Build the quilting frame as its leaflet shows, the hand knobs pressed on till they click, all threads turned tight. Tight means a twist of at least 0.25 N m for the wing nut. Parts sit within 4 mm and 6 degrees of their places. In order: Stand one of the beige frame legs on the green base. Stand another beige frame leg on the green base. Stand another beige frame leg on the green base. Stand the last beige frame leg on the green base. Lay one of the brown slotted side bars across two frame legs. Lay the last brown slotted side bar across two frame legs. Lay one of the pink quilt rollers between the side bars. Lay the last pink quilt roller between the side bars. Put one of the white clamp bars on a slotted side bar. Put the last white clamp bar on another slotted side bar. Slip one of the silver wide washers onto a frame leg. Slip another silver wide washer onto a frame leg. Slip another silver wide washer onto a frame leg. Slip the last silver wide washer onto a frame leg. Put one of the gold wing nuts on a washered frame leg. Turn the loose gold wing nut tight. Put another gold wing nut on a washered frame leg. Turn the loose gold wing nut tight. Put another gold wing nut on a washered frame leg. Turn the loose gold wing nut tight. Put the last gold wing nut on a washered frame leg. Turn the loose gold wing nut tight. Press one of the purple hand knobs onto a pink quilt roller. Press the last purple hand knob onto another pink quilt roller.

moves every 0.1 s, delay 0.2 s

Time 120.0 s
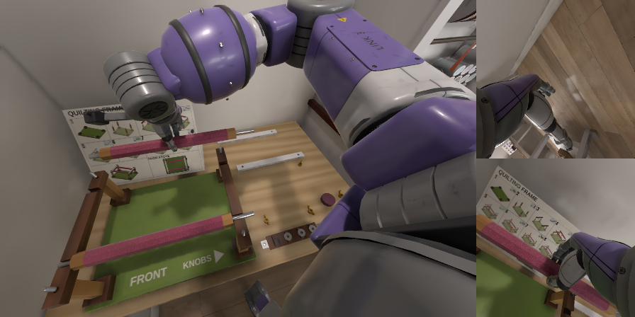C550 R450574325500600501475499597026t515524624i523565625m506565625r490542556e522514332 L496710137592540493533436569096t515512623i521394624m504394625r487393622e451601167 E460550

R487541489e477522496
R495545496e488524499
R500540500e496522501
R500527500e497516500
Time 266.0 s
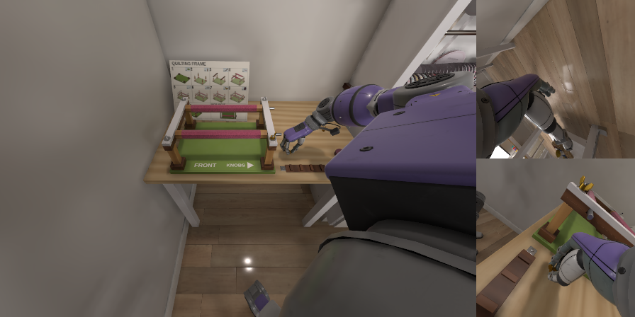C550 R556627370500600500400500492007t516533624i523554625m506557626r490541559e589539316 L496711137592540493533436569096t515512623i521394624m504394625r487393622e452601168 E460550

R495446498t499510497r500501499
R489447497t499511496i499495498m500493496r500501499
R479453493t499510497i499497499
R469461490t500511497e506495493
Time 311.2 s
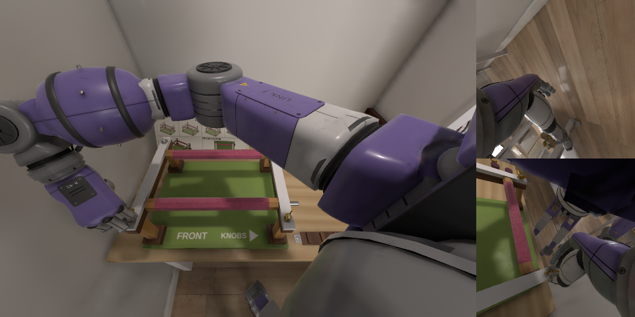C550 R435589284486598510577518438017t515531624i524563625m506563625r490540566e488536316 L496710138592540493533436569096t515512623i521394624m504394625r487393622e451601168 E460550

hold
R500501500501500500500
hold
R500500501500501500500
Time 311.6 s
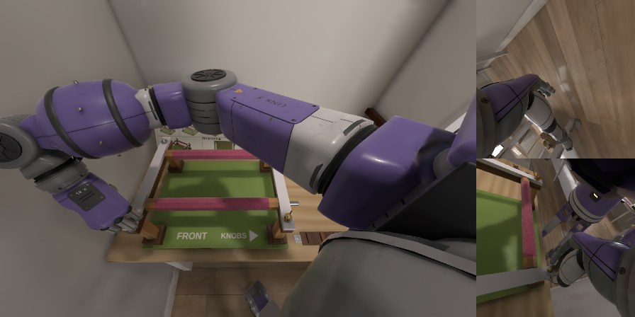C550 R435592285485598511579518441017t515531624i524563625m506563625r490540566e487538315 L496710137592540493533436569096t515512623i521394624m504394625r487393622e451601168 E460550

R500499500500518500500e507499506
R500500498500540500500
R500500498500554500500
R500500498500557500500e528503519
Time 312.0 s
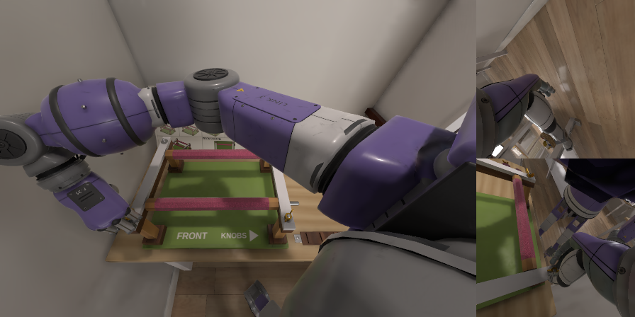C550 R435592285487598513568518429017t515531624i524563625m506563625r490540566e488538316 L496710137592540493533436569096t515512623i521394624m504394625r487393622e451601168 E460550

R499500498500558500500
R498500498500557500500
R497500498499557501500t502501500m500498499e528497516
R497500499499558501500
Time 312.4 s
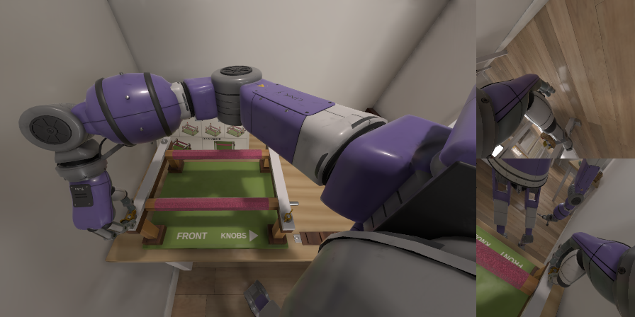C550 R435592284504598519486519403019t514530624i524563625m506565626r490540566e501540325 L496710137592540493533436569096t515512623i521394624m504394625r487393622e452601168 E460550

R497500499500557501500m500498499
R497500500500556501500
R497500500499548501500m500497500
R498499501499537501500t502502500e503494502
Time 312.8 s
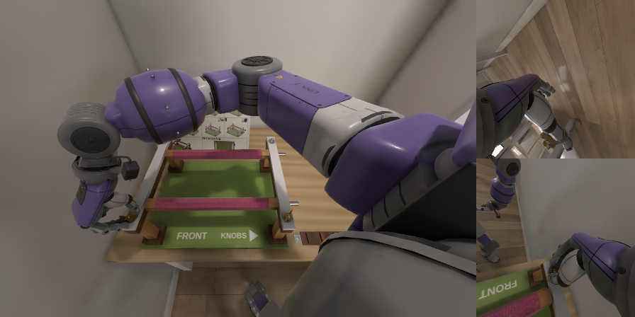C550 R434592283516598511419519444019t514530625i524563625m506565625r490540566e509536329 L496710137592540493533436569096t515512623i521394624m504394625r487393622e451601168 E460550

R499500501500530500500
R499500501500529500500t503503499m500496498
R499500501500528500500t503503499m499496498
R499500501500528500500t503504499m499496498
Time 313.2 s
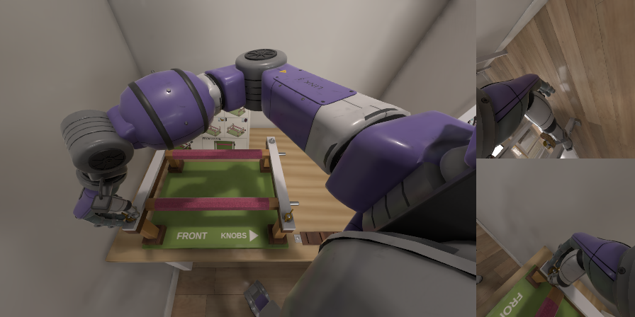C550 R434592283518598502403518487020t514529625i524563625m507564626r490540566e510535330 L496710137592540493533436569096t515512623i521394624m504394625r487393622e451601168 E460550

R499500501500528500500m499495498
R499500502500529500500t504505499m499495498e490499495
R499500502501529500500t505505499
R499500502501528500500m498494498
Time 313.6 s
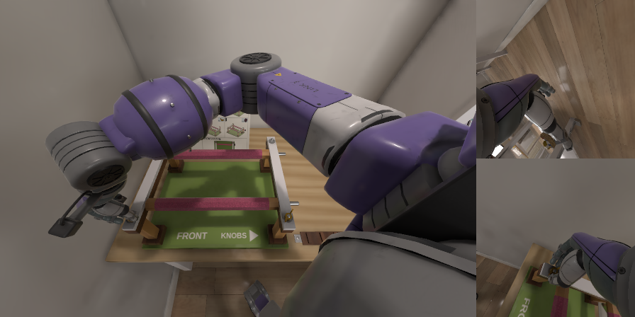C550 R433592283517598495405518526020t513529624i524563625m507565626r490540566e507536328 L496710137592540493533436569096t515512623i521394624m504394625r487393622e452601168 E460550

R500500502500529500500t506506499
R500500502500528499500t507507499
R500500502500523499500t508507499m498493498
R501500502501515500500t509508499e492498496
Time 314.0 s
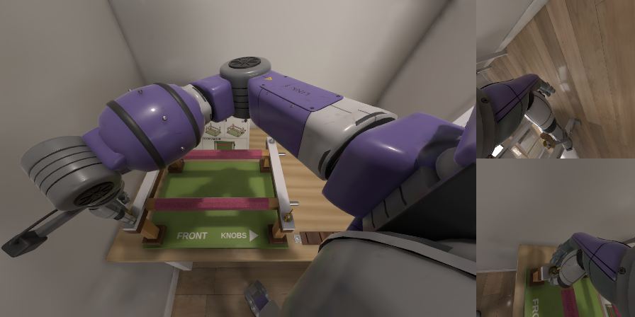C550 R433592283514598489419518556021t512528624i524563625m507565626r490540566e503537326 L496710138592540493533436569096t515512623i521394624m504394625r487393622e452601168 E460550

R500500500500500500500t511509498
Rt512510498m499492497
hold
Rt512510498
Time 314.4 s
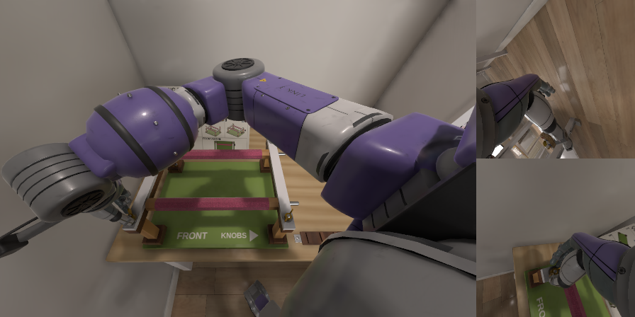C550 R432592283513598487426518565021t512528624i524563625m506565626r490540566e500537325 L496710137592540493533436569096t515512623i521394624m504394625r487393622e452601168 E460550

Rt512511498m499492497
Rt513510498i500501500
R502492501t513504498i500506500m498498497
R504479503t513497498i500512500m498505497
R514475511t513495498m498506497
R531486522501501500500t500492500m499507499
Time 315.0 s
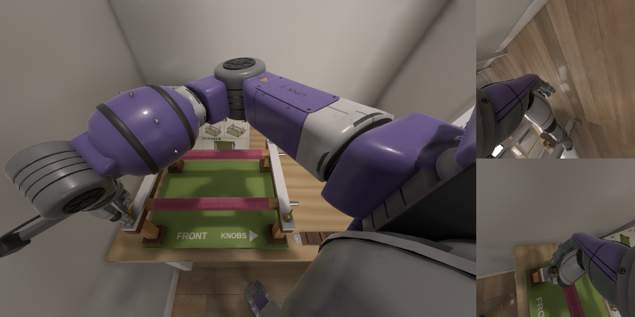C550 R433590283513598487426518565025t517528624i524567625m506568626r490540566e501535325 L496710137592539493533436569096t515512623i521394624m504394625r487393622e452601168 E460550

R542497530501500501500t492492501m501506502
R546500533501500501500t491495501
R544501531t494497501
R544501531501500500500e561497510
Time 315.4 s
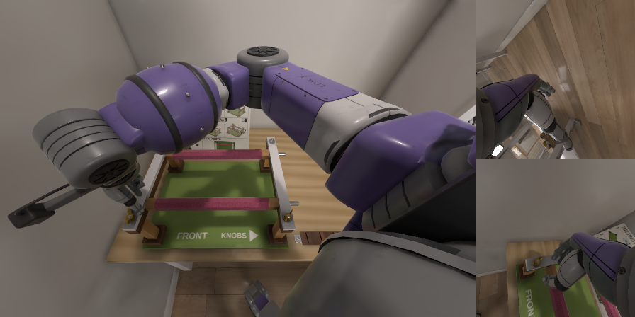C550 R444585291512599488426517566038t521521624i524575625m505574624r490540566e513534331 L496710137592540493533436569096t515512623i521394624m504394625r487393622e452601168 E460550

R545501532501500501500e565495505
R545500533501500501500t499500500
R545500532
R544500531501500500500
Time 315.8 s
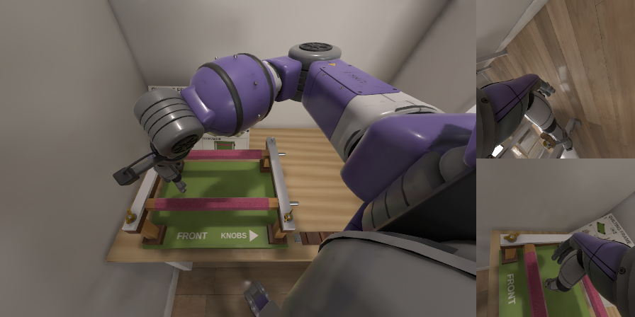C550 R462585304511599490426515566042t516518625i524575625m506575625r490540566e539533335 L496710137592540493533436569096t515512623i521394624m504394625r487393622e452601168 E460550

R543500531
R544500532501500501500
R545501532501500501500
R546501532501500501500
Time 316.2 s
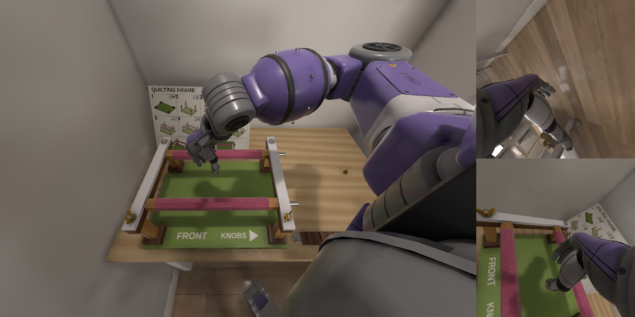C550 R482585319510599491426513566042t515518624i524575625m506575625r490540566e572532328 L496710137592540493533436569096t515512623i521394624m504394625r487393622e452601168 E460550

R545500531501500501500
R546500530
R547500528501500501500
R548500527
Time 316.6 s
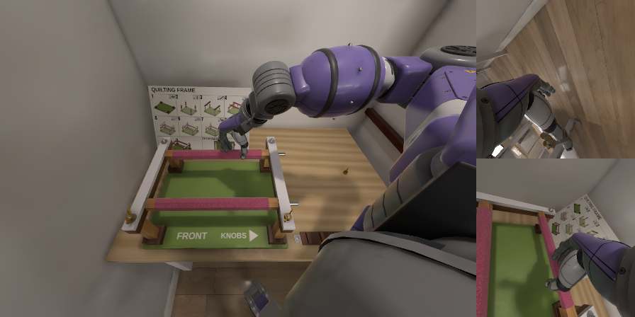C550 R501586332508599492426511566042t515518624i524575625m506575625r490540566e593530313 L496710137592540493533436569096t515512623i521394624m504394625r487393622e452601168 E460550

R549500524501500501500e529496463
R551500522501500501500e526498462
R551501518501500501500e522498463
R552501516501500501500e518496465
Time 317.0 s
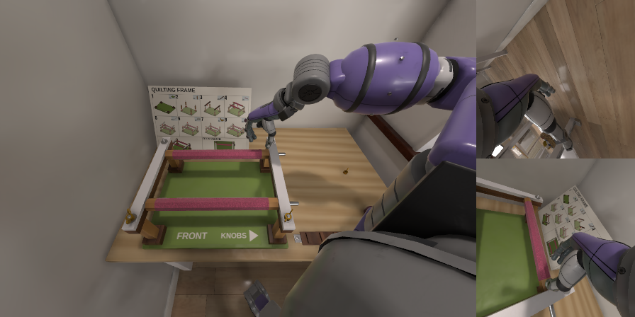C550 R521586343506600493425509566042t515518624i524575625m506575625r490540566e606527297 L496710137592540493533436569096t515512623i521394624m504394625r487393622e452601168 E460550

R553501514e515497467
R554500512502500500500e512499469
R555500509502500500500e510500470
R555500506501500501500e509502471
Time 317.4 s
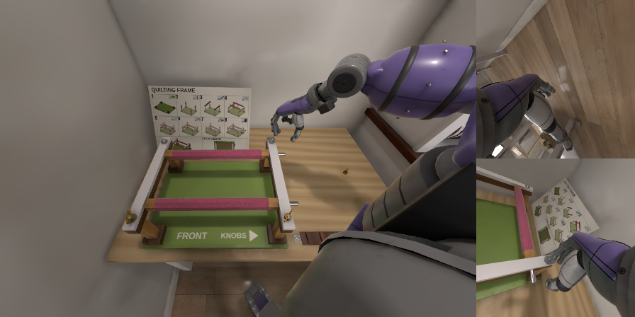C550 R540586348505600494425507566042t515518624i524575625m506575625r490540566e611526287 L496710137592540492533436569096t515512623i521394624m504394625r487393622e452601168 E460550

R555500504501500501500e507504473
R554501502e505506477
R555502500501500500500
R553501498501500501500
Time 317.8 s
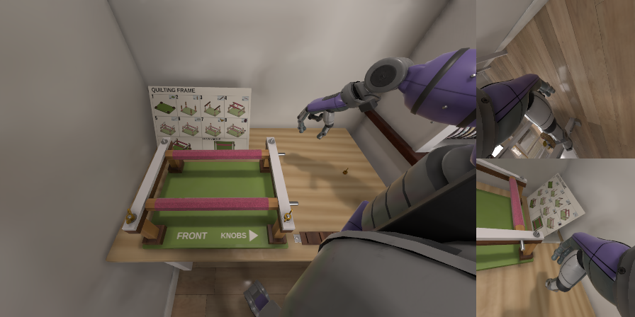C550 R565586351503600497425505566042t515518624i524575625m506575625r490540566e616528272 L496710137592539493533436569096t515512623i521394624m504394625r487393622e452601168 E460550

R555503498501500501500
R555507498
R552513498501500500500
R551520498
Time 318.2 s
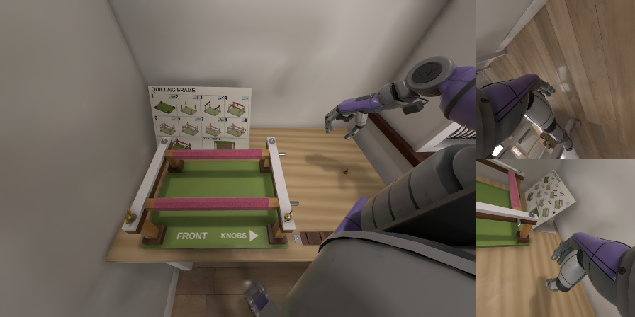C550 R588587351501600498425502566042t515518624i524575625m506575625r490540566e617531265 L496710137592540493533436569096t515512623i521394624m504394625r487393622e451601168 E460550

R544528498501500500500
R539536498
R531542499500500500500
R523547499500500500500
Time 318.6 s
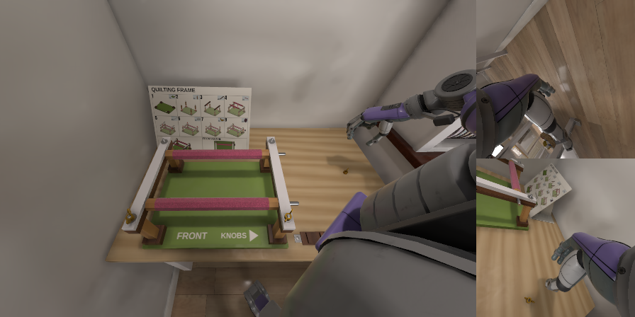C550 R608596350501600500425501566042t515518624i524575625m506575625r490540566e616537266 L496710137592540493533436569096t515512623i521394624m504394625r487393622e451601168 E460550

R516551499
R509550500
R505544500
R502532500
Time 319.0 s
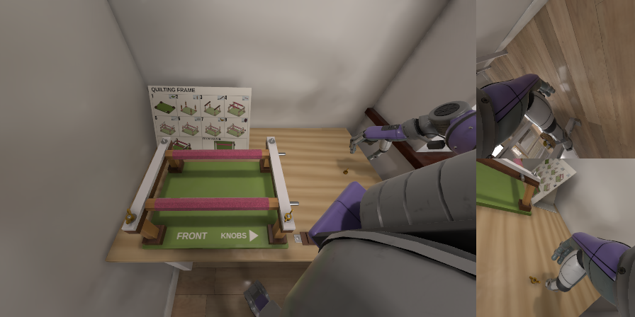C550 R616616349500600499425500566042t515518624i524575625m506575625r490540566e613547271 L496710137592540493533436569096t515512623i521394624m504394625r487393622e451601168 E460550

R500519500
R500509500
hold
hold
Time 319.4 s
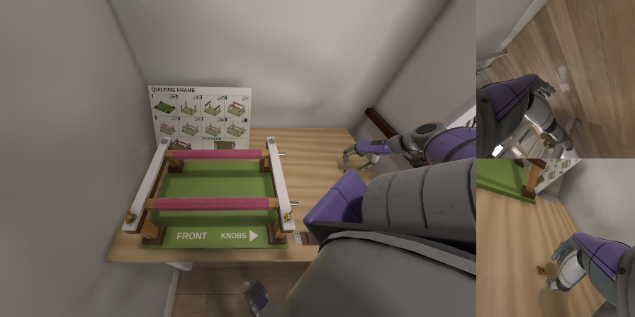C550 R617628349500600500425500566042t515518624i524575625m506575625r490540566e611553274 L496710137592540493533436569096t515512623i521394624m504394625r487393622e451601168 E460550

hold
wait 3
R495507498500499501500t500505500i500495500m501496500
R491515496
R491519496t500505500i500495500m500495500
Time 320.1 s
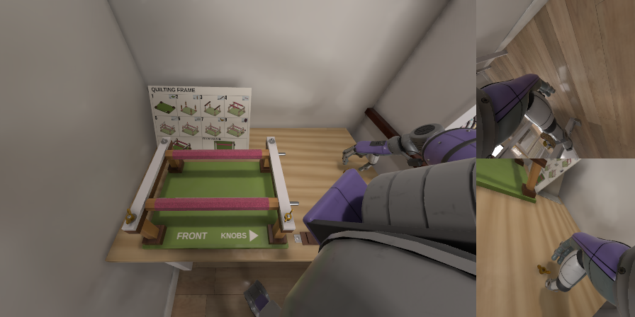C550 R617628349500600500425501566041t515518624i524575625m506575625r490540566e611553274 L496710137592540493533436569096t515512623i521394624m504394625r487393622e452601168 E460550

R494518497501499500500t500504500i500495500m500495500
R497514498t500504500i500495500m500495500
R499510499t500504500i500495500m500495500
Rt500505500i500495500m500495500
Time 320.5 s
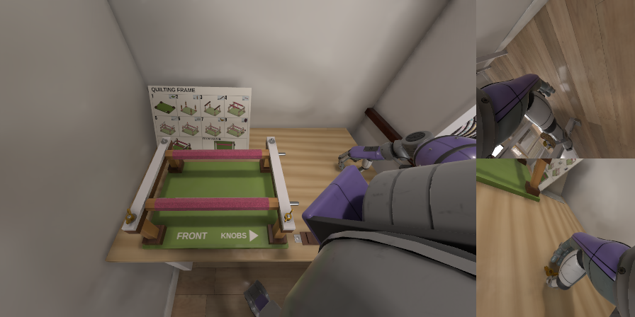C550 R614636348500600500424499565028t515525624i524568625m506568625r490540566e610557273 L496710137592540493533436569096t515512623i521394624m504394625r487393622e452601168 E460550

Rt500505500i500495500m500495500
Rt500505500i500495500m500495500
Rt500505500i500494500m500495500
Rt500505500i500494500m500495500
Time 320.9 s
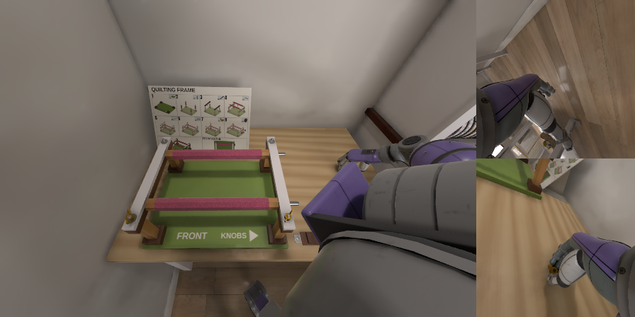C550 R614637348500600501424499565016t515530625i524561626m506562625r490540566e609558274 L496710137592540493533436569096t515512623i521394624m504394625r487393622e452601168 E460550

Rt500501500i500494500m500498500
Ri500494500m500500499
Rt500505499i500498499m500498499
Rt500510497i499498498m500495498r500500499
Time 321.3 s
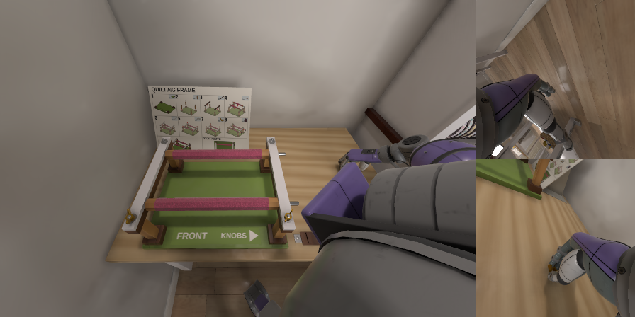C550 R614637348500600501424499565009t515532625i524555626m507559626r490540566e609558274 L496710137592540493533436569096t515512623i521394624m504394625r487393622e452601168 E460550

Rt501512497r500500497
Rt501510497i499498499
Ri499497499m499494498r500500497
R499498500r500500497
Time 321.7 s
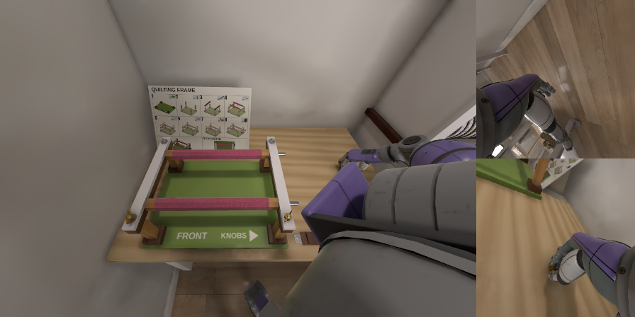C550 R614637348500600501424499565007t515535624i524555625m507559625r490540564e609558274 L496710137592540493533436569096t515512623i521394624m504394625r487393622e452601168 E460550

R495488500500497500500i499496499
R488476501500493500500r500500497
R472469502500483500500m500493497
R457468503500474500500t500509497r500501497
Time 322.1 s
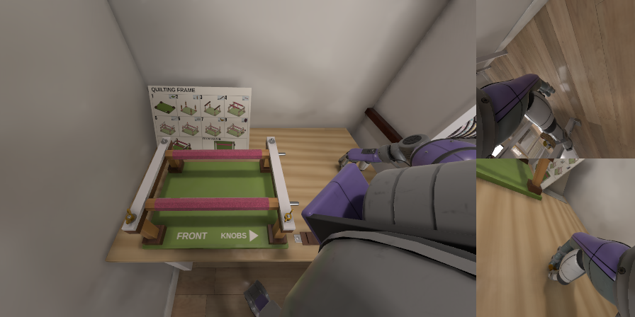C550 R613635348500600501423499564007t516535624i524555625m506559626r490540561e610557273 L496710137592540493533436569096t515512623i521394624m504394625r487393622e451601168 E460550

R449468503500469500500t500511497i499496498
R448468503500468500500t500512496m499493497r500501498
R446467503499466501500r500501499
R445467503499466501500r500501499
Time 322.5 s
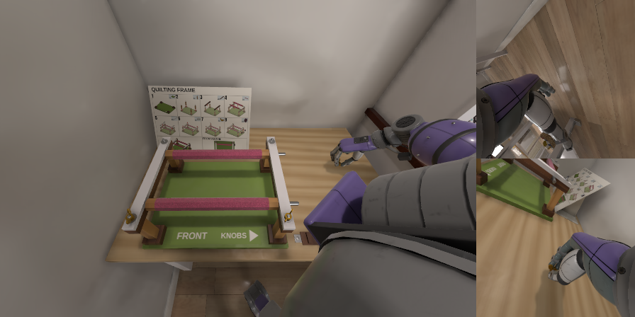C550 R598623349500600501407500537006t515535624i523554625m507559626r490541557e612550275 L496710137592540493533436569096t515512623i521394624m504394625r487393622e452601168 E460550

R446467503500467501500r500501499
R446467503500467500500
R447467503499468500500
R446468503499467500500
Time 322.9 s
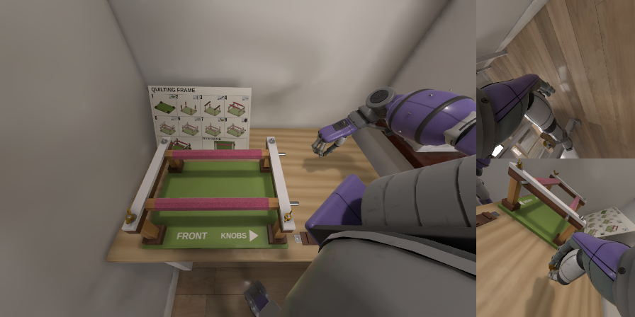C550 R576609350500600501401500490006t515535624i523554625m506559626r490542556e610543286 L496710137592540493533436569096t515512623i521394624m504394625r487393622e451601168 E460550

R446468503500467501500
R448468504500468501500
R446466504500468500500
R447469503500468500500
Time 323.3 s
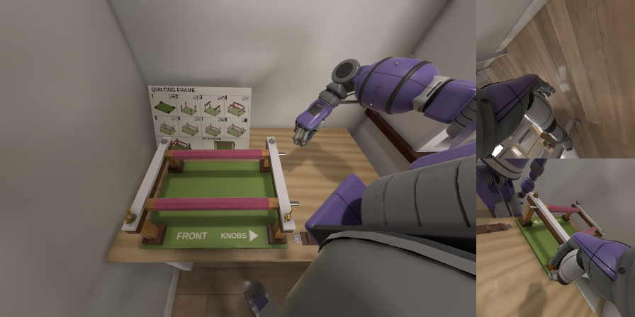C550 R554596351500600500416500446006t515535624i523554625m506559626r490543556e602535303 L496710137592540493533436569096t515512623i521394624m504394625r487393622e452601168 E460550

R449479502500469500500
R456492502499473500500
R472507502499483500500
R489516501500493501500t500511497m500492496
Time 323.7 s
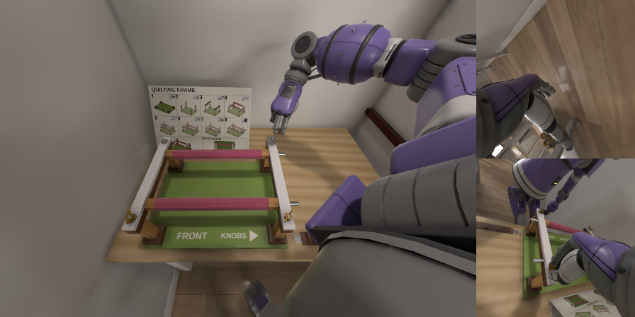C550 R530583353500600500454500411006t515535624i523554625m506559626r490543556e581524323 L496710137592540493533436569096t515512623i521394624m504394625r487393622e452601168 E460550

R499514500
hold
hold
hold
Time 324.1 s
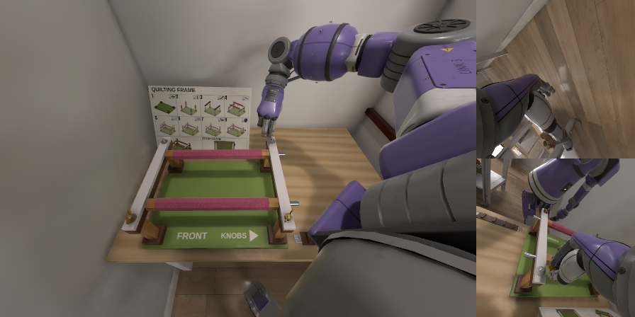C550 R525588353499600500463499407006t515535625i523554625m506558625r490543556e577524325 L496710137592540493533436569096t515512623i521394624m504394625r487393622e451601168 E460550

hold
hold
R501500500
R503500499
R505501498500500499500
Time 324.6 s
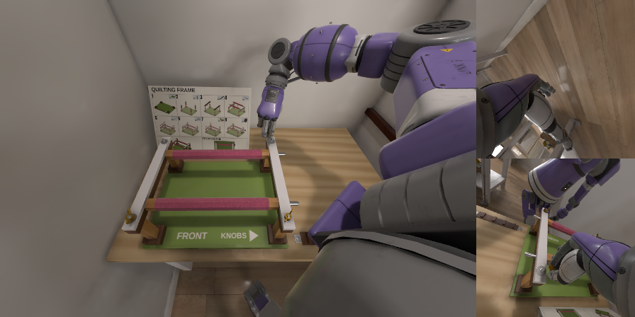C550 R525588353499600500463500407006t515535625i523554625m506558625r490543556e577524325 L496710137592540493533436569096t515512623i521394624m504394625r487393622e451601168 E460550

R506501498
R506501498
R505501498
R505501498
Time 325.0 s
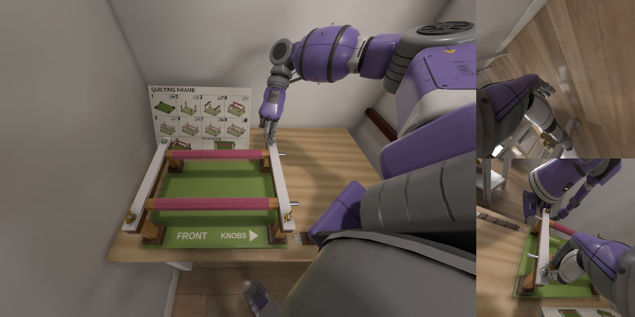C550 R526588352500600500463500407006t515535625i523554625m506558625r490543556e579525324 L496710137592540493533436569096t515512623i521394624m504394625r487393622e452601168 E460550

R506501499
R504501499
R502502500
R500503500
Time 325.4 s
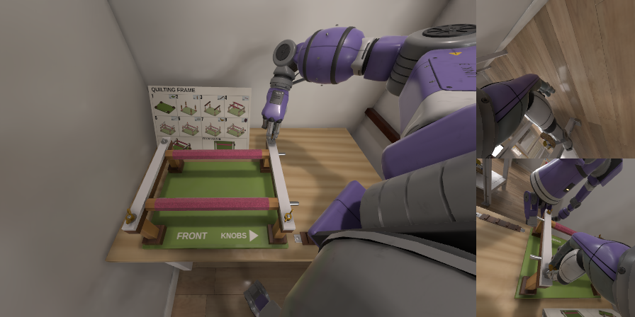C550 R529588352500600500463500407006t515535625i523554625m506558625r490543556e581525323 L496710137592540493533436569096t515512623i521394624m504394625r487393622e452601168 E460550

R500503500
R500503500
R500503500
R500503500e498497502
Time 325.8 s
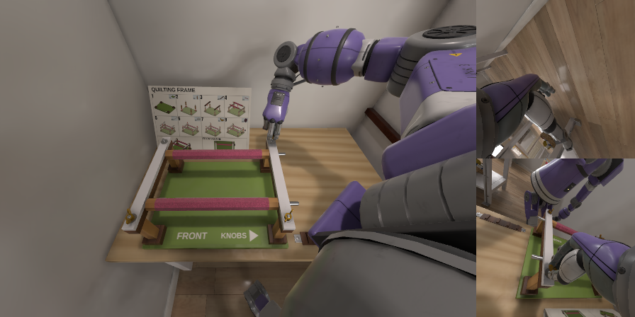C550 R529589352500600500463500407006t515535625i523554625m506558625r490543556e581526323 L496710137592540493533436569096t515512623i521394624m504394625r487393622e452601168 E460550

R500503500
R500504500500501500500
R500505500
hold
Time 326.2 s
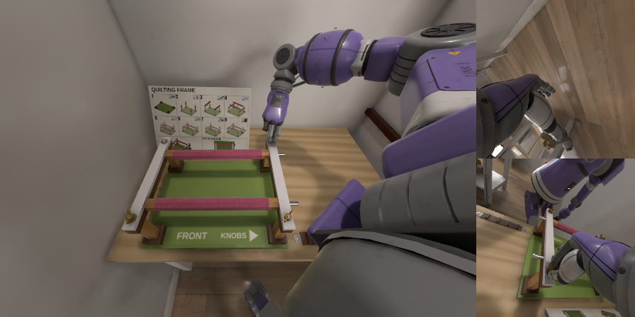C550 R529591352500600500463500407006t515535625i523554625m506558625r490543556e580525323 L496710137592540493533436569096t515512623i521394624m504394625r487393622e452601168 E460550

R500501500
hold
Rt499512496i500497499
Rt499510497i500498500m500493498
R500501500500509500500t500504499i500499500m500497499
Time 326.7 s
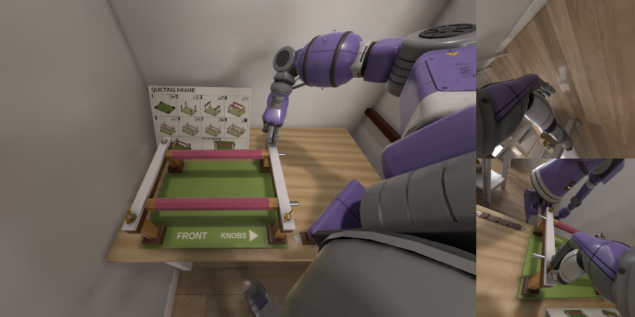C550 R529592352500600500462500407006t515535625i524554625m506558625r490543556e580525323 L496710137592540493533436569096t515512623i521394624m504394625r487393622e452601168 E460550

R500502500500522500500t500499500i499500500m500500499
R500502500500538500500t500499500i499501500m500501500
R499501500500551500500t500498500i500503500m500501500
R499500499502557498500t500498500i500503500m500501500
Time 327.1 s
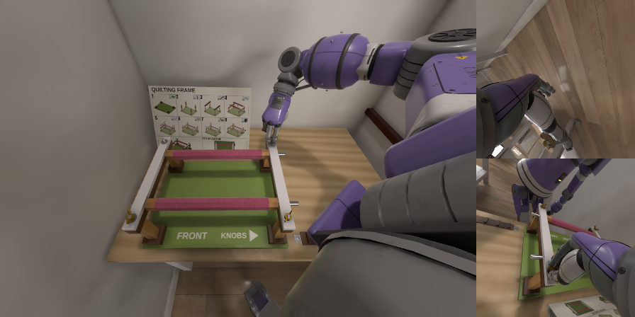C550 R529593351500600500438500421009t515533625i523555625m507560625r490543556e586527319 L496710137592540493533436569096t515512623i521394624m504394625r487393622e452601168 E460550

R498498498503558494500m500501499
R497497499502558493500m499500499e527515467
R496498501501555493500t501500500
R496498502499553493500
